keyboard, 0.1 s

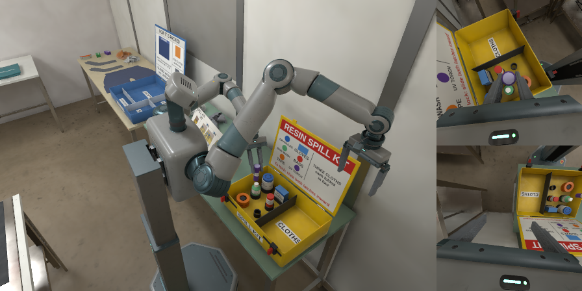R 475 749 710, 0 100 0, -48 0 88, 128. L 161 984 1016, 13 87 -48, -96 -1 -29, 34. Base. Camera 2094, -2 63 78, 100 4 0

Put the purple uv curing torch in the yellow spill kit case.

L> d1 f4 s20 x4
